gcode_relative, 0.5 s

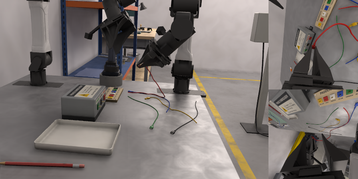R 182 28 1042, 59 35 -73, -80 37 -47, 48. L 275 129 1009, -6 -70 -72, -12 72 -69, 9. Camera 1118 141 1168, -96 -3 -28, -5 100 4

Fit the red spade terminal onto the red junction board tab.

T1 G91 G1 X8.2 Y16.2 Z0.6 A-6.4 B-10.7 C7.3 S47.8
T2 G91 G1 X-15.3 Y-6.3 Z12.1 A-10.1 B13.1 C7.4 S0.0
